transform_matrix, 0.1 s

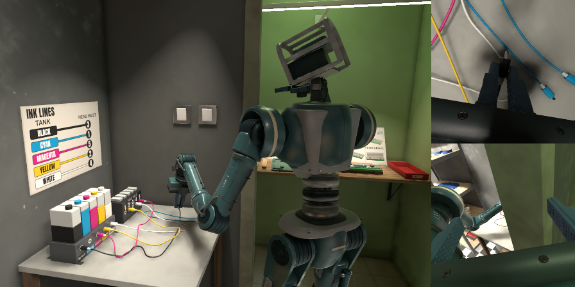R 355 -125 564, -2 99 -14, 100 2 0, 110. L 374 395 86, 26 10 -96, -9 -99 -13, 13. Base. Camera -764 759 570, 89 -42 -18, -43 -90 1
right matrix: -0.004 1.000 -0.021 0.355 0.144 0.022 0.989 -0.125 0.990 0.001 -0.144 0.564; gripper: 0.110
left matrix: 0.962 -0.089 0.258 0.374 -0.118 -0.988 0.099 0.395 0.246 -0.126 -0.961 0.086; gripper: 0.013
base: 0.000 0.000 0.000

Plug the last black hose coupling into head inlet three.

right matrix: -0.004 1.000 -0.022 0.355 0.144 0.022 0.989 -0.125 0.990 0.001 -0.144 0.564
left matrix: 0.946 0.191 0.262 0.394 0.163 -0.979 0.124 0.415 0.280 -0.075 -0.957 0.085; gripper: 0.000
